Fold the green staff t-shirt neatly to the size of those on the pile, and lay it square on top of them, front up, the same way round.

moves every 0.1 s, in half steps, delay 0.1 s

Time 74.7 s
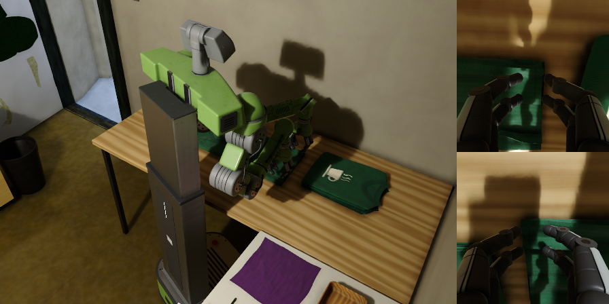C540 R560813586500600500417500556030t518477646i518523647m482522647r482477647e518776527 L589813633500600500583500444030t518523647i518477646m482477647r482523646e514756617

R506534511e500500500 L495536497e497524499
R509532514 L497532499
R509528516 L497528499
R508522512 L498520501
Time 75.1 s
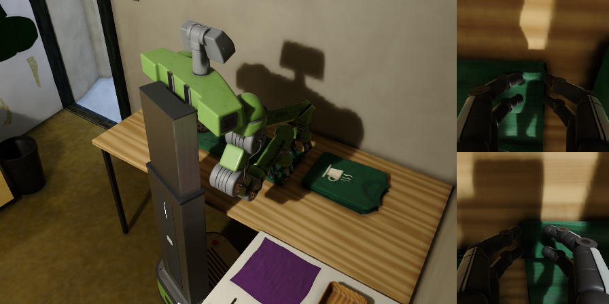C540 R561821587500600500417500556030t518477646i518523647m482522647r482477647e518778527 L589821632500600500583500444030t518523647i518477646m482477647r482523646e513760616

R502520506 L497520499
R498514501 L497514499
R498510501 L497510499
hold
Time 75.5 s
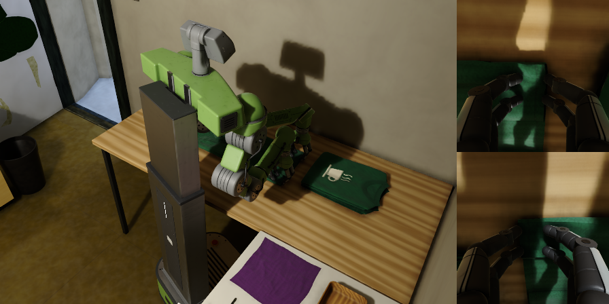C540 R562825589500600500417500556030t518477646i518523646m482522646r482477647e519780528 L589824632500600500583500444030t518523647i518477646m482477647r482522646e513761616

hold
R501508497505500509500m500502501 L499510498505500509500i500499501
R501508497512500517500t500502500i500499501m500500501r500502500 L499512498510500518500t500498500i500501501m500502501r500499501
R499508498509500514500t500506499i500492498m500492498r500510498 L497510499509500514500t500494498i500506499m500507498r500493498
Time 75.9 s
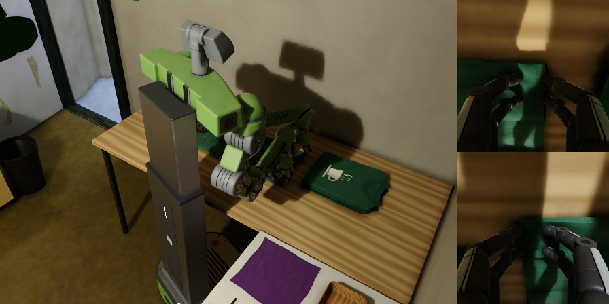C540 R562825589498600502417498556029t518477646i518522646m482522646r482477646e519780528 L589825632498600502583502444030t518523647i518477646m482477646r482523646e515761616

R496508501t500514495i500479492m500479492r500521492 L492510502t500487495i500517494m500518494r500483495
R490508503t500523490i500466483m500466483r500533484 Lt500479491i500529487m500529487r500473488
Rt500524489i500466481m500466481r500532482 L489506504t500476489i500534482m500533482r500468483
R492502502t500517493i500477488m500473485r500525487 L490504503t500480491i500528485m500527485r500473485
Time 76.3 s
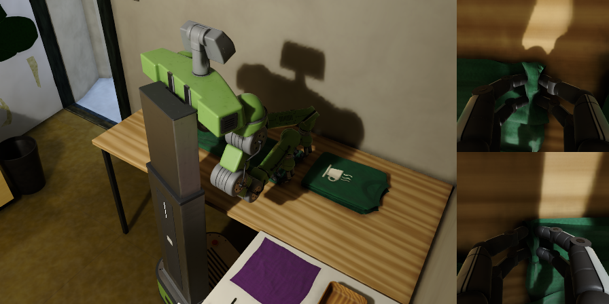C540 R562826590492600505418490556002t518489642i518507641m482510643r482491642e519780528 L589825632492600506582510444007t518512643i518488642m482490642r482510642e518758615

R492502500t500517492i500476487m500472485r500526487 L490504503i500527485r500473485
R492502500 L492504502
R492502502t500520490i500472483m500468481r500530483 L490506503t500478488i500532481m500530482r500468481
R492502502t500521489i500470482m500467479r500531481 L491506505t500476486i500534478m500532479r500466478
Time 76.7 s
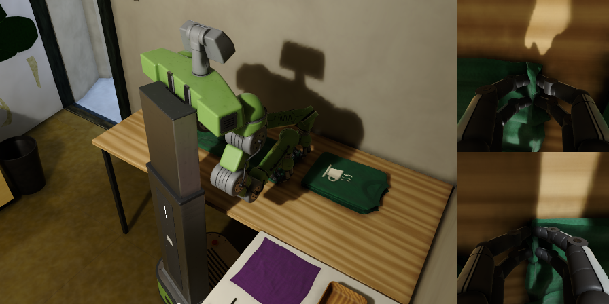C540 R561826590492600506418491556001t518490643i518507642m482510644r482492642e519781528 L588825633493600506582509444004t518509643i518490643m482492642r482509642e517759615

R492504502t500524486i500467478m500463475r500535477 L489506506t500475485i500537476m500535477r500464476
R492504502t500527483i500464474m500460471r500538473 Lt500473483i500538473m500536474r500462473
R490504503i500463473m500460470 L490506503i500539473m500537474
R490504503 L489506506
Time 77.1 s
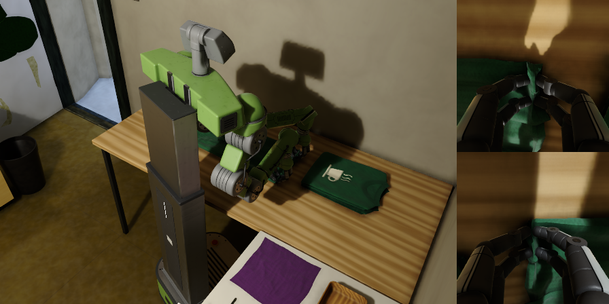C540 R561826591492600506418490556001t518491643i518507643m482510644r482492643e519781528 L587825633493600506582509444003t518509643i518490643m482492642r482509643e516759616

R490502503 L489506506
Li500539472m500537473
L492506502
hold
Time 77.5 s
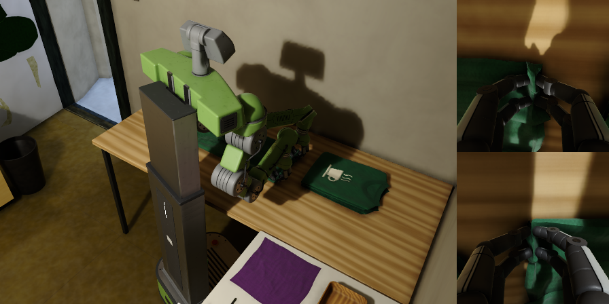C540 R560826591492600506418490556001t518491643i518507643m482510644r482492643e519781528 L586825634493600506582509444003t518509643i518490643m482492643r482509643e515760616

hold
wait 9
R492490502 L490492503500500500500
R489474506 L485478507497500499500
R484462509m500459470 L482464510496500495500r500461472
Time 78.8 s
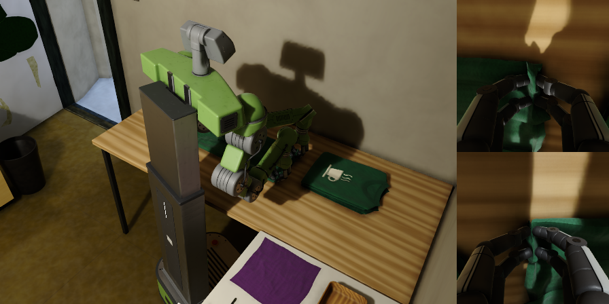C540 R559824592492600505418490556001t518491643i518507643m482510644r482492643e519780528 L585824634493600505582509444003t518509643i518490643m482493643r482509643e515760616

R478456511502500499500 L479456513495500491500
R471454513504500499500 L472454517493500492500
R464454518505500496500i500463472r500539472 L465454522493500490500
R461456523507500496500e496486499 L462454525492500488500
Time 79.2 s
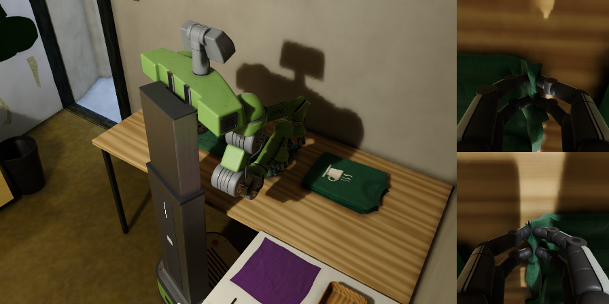C540 R554815594493599507418490556001t518491643i518507643m482509644r482492643e519777529 L581815637499600501583502444003t518509643i518490643m482492643r482509643e508760617

R459458523507500496500e494480495 L460456527492500488500e475498506
R460458525507500496500 L458458528493500490500
R460464525507500496500m500459469 L456466526492500488500
R459468523509500495500 L458468526490500488500
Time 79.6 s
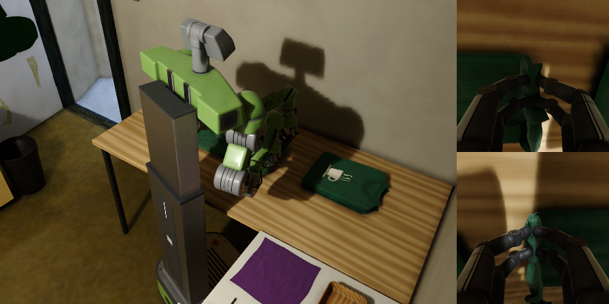C540 R546807600497599512418490556001t518491643i518507643m482510644r482492643e518774528 L573806643508600495582491444003t518509643i518490643m482493643r482509643e499760619

R461470523507500496500 L462470525493500490500
R466476519505500496500 L467476521493500492500t501472482
R472482517505500496500 L472484517494500494500
R482492510504498499500 L484490509
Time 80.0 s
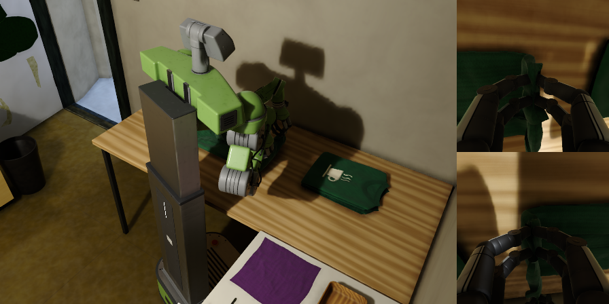C540 R539801605500599517417491555001t518491643i518507643m482510644r482492643e518773529 L566801648516598490581481445003t518509643i518491643m482493643r482510643e491761621

R494496502 Lt500472482
R499498498
hold
hold
